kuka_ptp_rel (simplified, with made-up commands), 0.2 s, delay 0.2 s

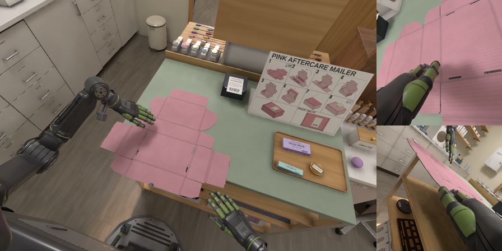R joints -36 33 24 111 98 -62 -79, 280 -302 809, 24 30 -92, 55 74 39, 30, tips 55 104 74, 27 143 97, 5 154 102, -18 145 98, -39 120 88. L joints 37 25 -23 93 52 -96 -32, 498 185 902, -9 19 -98, -47 86 21, 30, tips 56 -104 74, 27 -143 97, 4 -154 102, -18 -145 98, -40 -120 88. Torso joints 456. Base. Camera 146 -167 1580, 54 13 -83, 32 -95 5

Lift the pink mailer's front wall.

R: PTP_REL {A1 -0.08, A2 -4.58, A3 -4.46, A4 2.07, A5 -4.00, A6 4.00, A7 -0.61}
R: GRIP(29.2)
L: PTP_REL {A1 3.85, A2 -3.84, A3 -3.48, A4 -9.24, A5 -0.64, A6 1.63, A7 -7.22}
L: GRIP(29.8)
